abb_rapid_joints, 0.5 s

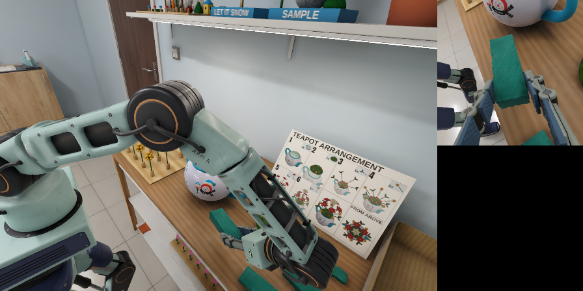R joints 46 62 -9 75 38 86 -149, 419 -258 119, 6 74 -67, 98 -16 -9, 47. Torso joints 386. Base. Camera 136 -513 666, 54 65 -53, 78 -62 4
MoveAbsJ [46.1,62.4,-8.8,75.4,37.6,85.6,-149.2], vmax, fine, tool0;
g_MoveTo 46.8;
Set_torso [386.4];
Set_base [0.0,0.0,0.0];

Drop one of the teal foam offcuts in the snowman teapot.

MoveAbsJ [25.6,36.6,-17.0,93.5,34.4,78.9,-112.4], vmax, fine, tool0;
g_MoveTo 45.9;
Set_base [0.0,-0.2,0.0];
